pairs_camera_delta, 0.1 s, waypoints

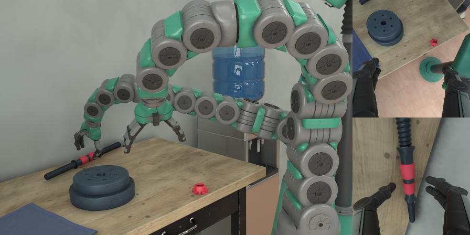R -365 138 1618, -26 78 57, -79 -51 33, 63, tips 0 -41 146, 12 38 147, -12 39 146. L -58 63 1040, -2 71 71, 98 -14 17, 126, tips 0 75 145, 12 -74 147, -12 -74 147. Camera 553, -4 -97 -23

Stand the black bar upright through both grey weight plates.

R: position x=-1 y=+3 z=+2 rotation rx=-0.1 ry=+0.0 rz=+0.1 grip=-9 thumb thumb_x=+0 thumb_y=+3 thumb_z=+0 index index_x=+0 index_y=-7 index_z=+0 middle middle_x=+0 middle_y=-8 middle_z=+0
